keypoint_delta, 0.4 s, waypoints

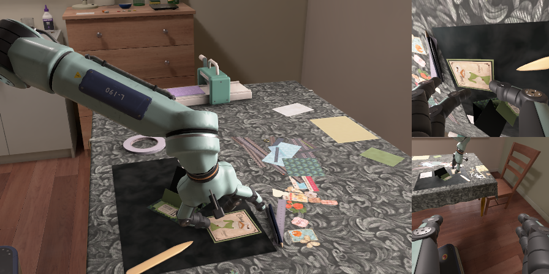R -670 311 541, 76 65 -9, -12 1 -99, 152, tips 0 -92 177, 15 90 178, -15 90 178. L 19 519 733, 16 88 44, -93 29 -25, 69, tips 0 29 173, 15 -93 175, -15 -31 176. Camera 549, 0 41 91, 100 1 0

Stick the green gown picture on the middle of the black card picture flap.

R500500500 L494502498498502499506499501t500499500i500491497m500500500
